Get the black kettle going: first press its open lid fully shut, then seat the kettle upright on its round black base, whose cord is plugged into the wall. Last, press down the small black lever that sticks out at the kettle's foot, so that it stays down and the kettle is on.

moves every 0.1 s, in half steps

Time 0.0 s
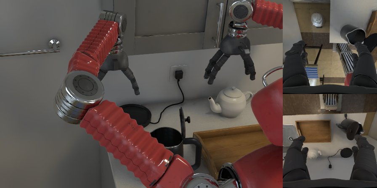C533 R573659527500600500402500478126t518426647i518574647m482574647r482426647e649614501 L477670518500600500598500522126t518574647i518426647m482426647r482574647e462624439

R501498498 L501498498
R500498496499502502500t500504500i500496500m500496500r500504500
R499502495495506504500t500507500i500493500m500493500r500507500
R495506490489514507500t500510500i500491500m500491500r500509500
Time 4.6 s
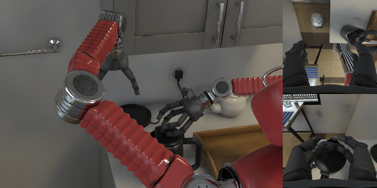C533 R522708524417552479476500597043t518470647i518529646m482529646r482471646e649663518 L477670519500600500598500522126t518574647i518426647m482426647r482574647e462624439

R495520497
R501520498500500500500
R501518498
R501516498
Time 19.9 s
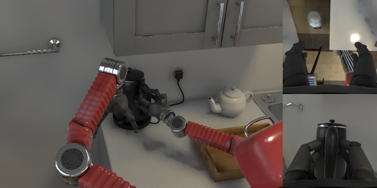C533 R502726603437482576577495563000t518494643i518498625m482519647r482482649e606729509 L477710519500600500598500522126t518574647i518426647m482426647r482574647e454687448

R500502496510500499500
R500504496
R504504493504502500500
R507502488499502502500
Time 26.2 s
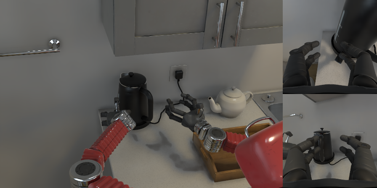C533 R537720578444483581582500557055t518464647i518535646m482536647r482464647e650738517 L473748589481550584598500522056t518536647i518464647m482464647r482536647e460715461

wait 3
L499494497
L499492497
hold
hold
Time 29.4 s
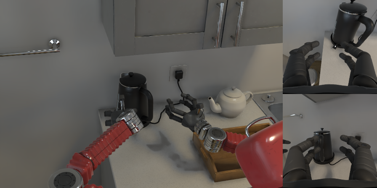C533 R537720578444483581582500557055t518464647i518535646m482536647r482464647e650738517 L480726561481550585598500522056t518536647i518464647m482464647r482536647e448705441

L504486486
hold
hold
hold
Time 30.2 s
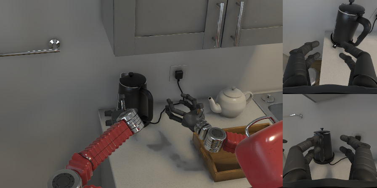C533 R537720578444483581582500557055t518464647i518535646m482536647r482464647e650738517 L480725559481550585598500522056t518536647i518464647m482464647r482536647e447705440

hold
hold
hold
hold
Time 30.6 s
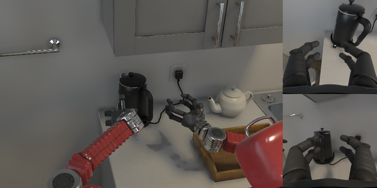C533 R537720578444483581582500557055t518464647i518535646m482536647r482464647e650738517 L480725559481550585598500522056t518536647i518464647m482464647r482536647e447705440

done
